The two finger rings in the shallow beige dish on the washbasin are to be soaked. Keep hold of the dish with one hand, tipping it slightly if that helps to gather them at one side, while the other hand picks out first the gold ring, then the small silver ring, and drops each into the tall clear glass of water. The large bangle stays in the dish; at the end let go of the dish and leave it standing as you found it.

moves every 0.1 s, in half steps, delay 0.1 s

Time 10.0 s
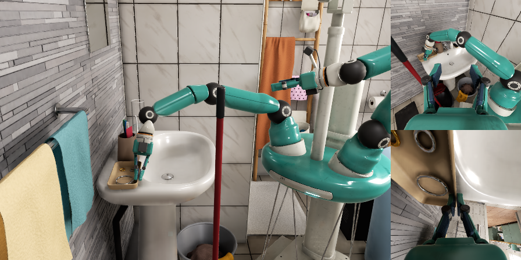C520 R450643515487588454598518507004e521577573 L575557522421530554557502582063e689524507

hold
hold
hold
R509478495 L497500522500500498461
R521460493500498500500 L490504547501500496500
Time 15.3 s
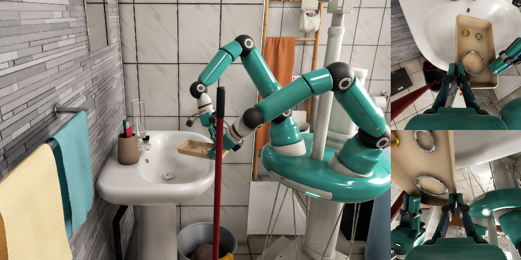C520 R527623548535587466541518589003e554532603 L519622522445573540542483589003e614545500

hold
hold
R500498498500502502518
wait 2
R502498500500500500500
hold
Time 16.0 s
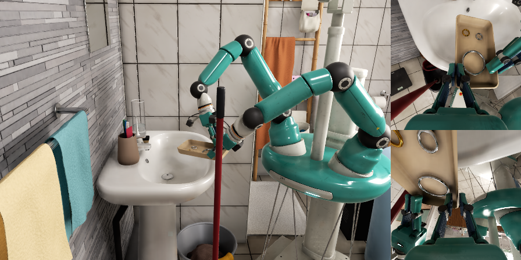C520 R526623548534588466542518589021e555532603 L519622523445573540542482589003e614545500

hold
R497484504
R493462509
R487446510502506500500
R479444507504516501500
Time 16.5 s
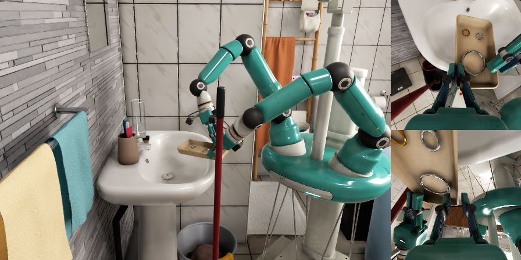C520 R526620549534588466542518589024e556531604 L519622523445573540542482589003e614545500

R474460501506526499500
R472484496506534497500
R473500494506538497505
R471504492508538499500
R473502492506538499500
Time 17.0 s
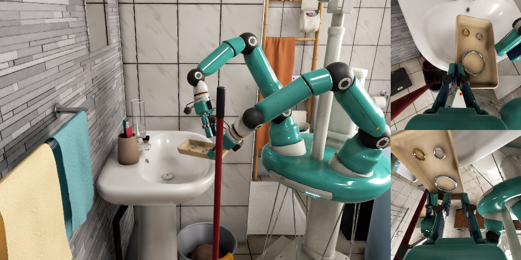C520 R519612549527589463563513576024e558530605 L519622523445573540542482589003e614545500

R473500494504538497500
R473500494504538497500
R473500494504538499500
R473500494502538498500
R473500494503538496500
